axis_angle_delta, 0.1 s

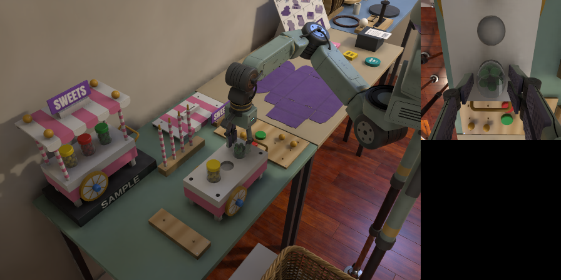R 597 176 159, 0 0 -100, 98 -18 0, 51. Base. Camera 237 963 936, 38 -65 -66, -87 -49 -3

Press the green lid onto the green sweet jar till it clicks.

position: 0.0 0.0 0.8; rotation: 0.15 0.92 0.37 0.1
base: 0.0 0.0 0.0
